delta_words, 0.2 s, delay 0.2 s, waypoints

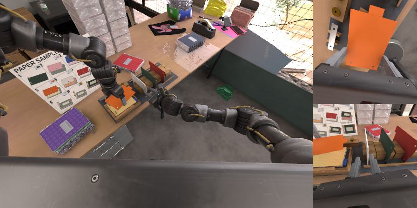R -46 575 441, -60 37 70, 70 -18 69, 26. L -215 556 377, 0 100 0, 82 0 -57, 100. Base. Camera 1427, 0 85 52, 100 0 0

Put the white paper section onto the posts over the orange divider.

R right 1 down 17 away 15 tipnear 9 cw 2 tipleft 5 L left 9 down 26 near 7 cw 12 close 10
